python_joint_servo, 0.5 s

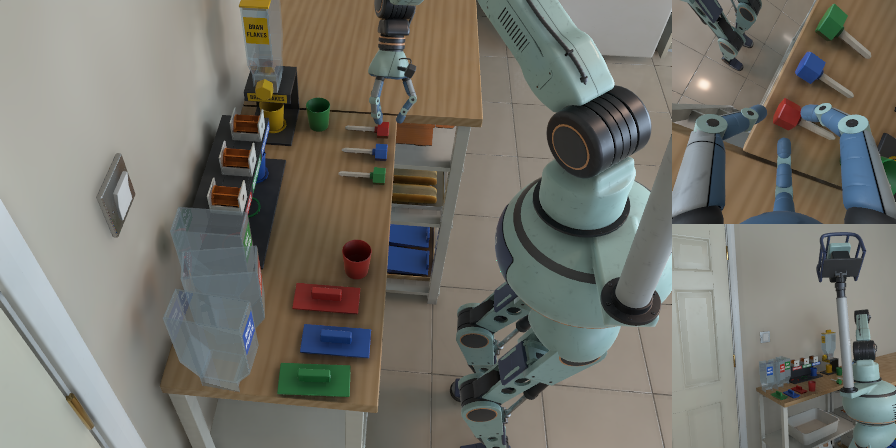R joints 53 53 85 24 66 -70, 330 -340 865, 1 50 -87, 100 0 1, 46, tips 0 -31 147, 27 15 147, -27 16 147. Torso joints 302. Base. Camera 317 843 1878, 7 -64 -76, -99 -10 -1
arm.servo_j([0.928, 0.918, 1.482, 0.425, 1.157, -1.215])
arm.gripper.move(0.046)
arm.move_thumb(0.000, -0.031, 0.147)
arm.move_index(0.027, 0.015, 0.147)
arm.move_middle(-0.027, 0.016, 0.147)
torso.move(0.302)
base.move(0.000, 0.000, 0.000)

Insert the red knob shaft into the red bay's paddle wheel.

arm.servo_j([0.916, 0.933, 1.513, 0.441, 1.108, -1.231])
